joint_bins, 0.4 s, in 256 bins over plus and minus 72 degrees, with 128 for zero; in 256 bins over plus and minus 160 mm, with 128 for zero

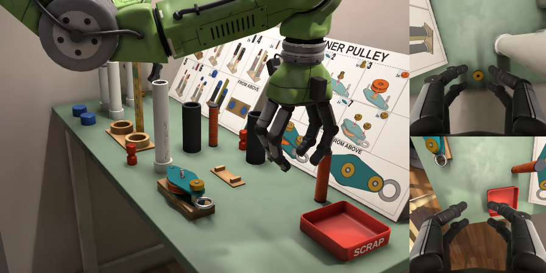R joints 1 9 24 74 129 136 112, 534 -202 160, 0 0 -100, 96 28 0, 36, tips 19 -26 147, 18 26 147, -18 26 146, -18 -26 147. L joints 64 16 10 64 145 110 97, 284 611 64, 0 0 -100, -96 -29 0, 36, tips 18 26 147, 18 -26 147, -18 -26 147, -18 26 147. Torso joints 819. Base. Camera 325 -807 455, 10 92 -39, 99 -11 0

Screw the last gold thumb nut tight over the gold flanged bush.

128 128 128 128 128 128 128 73 128 128 128 128 128 128 128 128 128 128 128 128 128 132 121 121 134 115 134 73 128 128 128 128 128 128 128 128 128 128 128 128 128 128 128 128
